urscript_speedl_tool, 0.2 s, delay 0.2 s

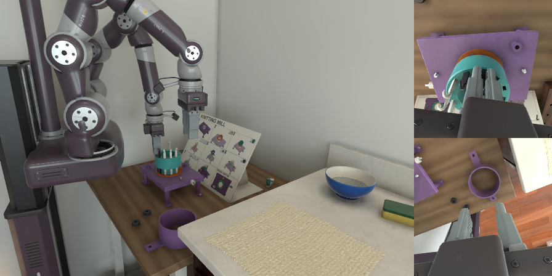R -45 246 782, -1 100 0, 37 0 -93, 36. L -201 415 1065, 0 100 0, -36 0 93, 7. Base. Camera 599, 0 32 95, 100 -1 0

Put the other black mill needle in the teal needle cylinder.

speedl(in_tool([0.000, 0.000, 0.000, 0.00, 0.00, 0.00]), a=5) # right
rq_move(156) # right
speedl(in_tool([0.004, 0.001, 0.000, 0.00, 0.01, 0.00]), a=5) # left
rq_move(196) # left
set_base([0.000, 0.000, 0.00])
